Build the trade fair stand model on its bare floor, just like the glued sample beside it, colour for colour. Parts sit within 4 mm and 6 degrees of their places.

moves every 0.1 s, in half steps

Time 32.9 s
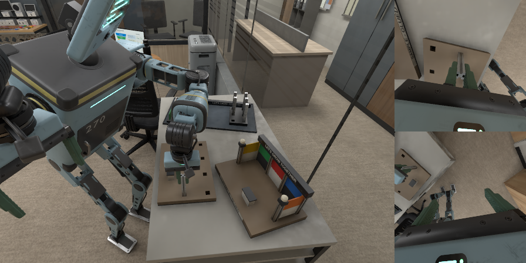C539 R436580302501600500459500409110e372561279 L489650357500600500400500492016e502593434

L500504500500500500516
hold
hold
hold
L500496500
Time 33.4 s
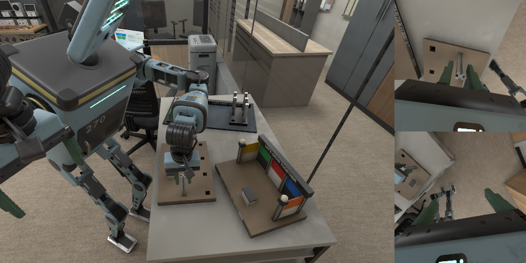C539 R436580302501600500459500409110e372561279 L489651357500600500400500492032e502593434

L500484500
L500468500
L501456503
L503450507500500500503e502468504
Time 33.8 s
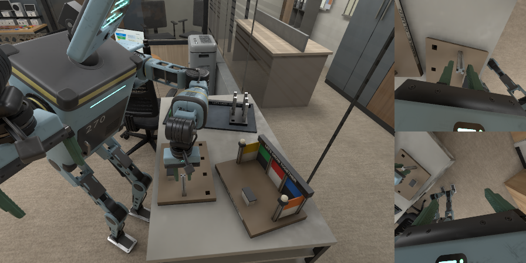C539 R436580302501600500459500409110e372561279 L489645357500600500400500492032e502590434

L514454523500502500500e511468521
L529460541
L543470564500504500500
L551472578500504500500
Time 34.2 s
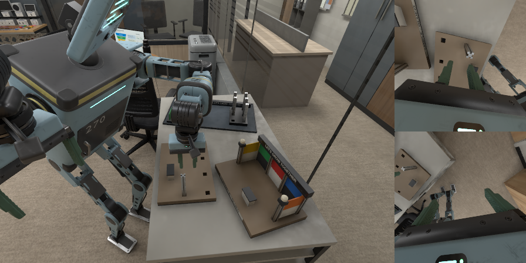C539 R436580302501600500459500409110e372561279 L494637363500600500400500493035e506585443

L555480587502504501500
L557484588502506501500e521492590
L558488589e515488591
L559490587500504500500
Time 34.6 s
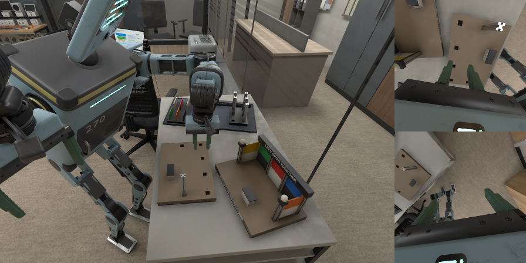C539 R436580302501600500459500409110e372561279 L508632384500600500400500497035e510583462

L559492587500506500500
L558494589502506501500
L558494589502504501500
L558496589500504500500
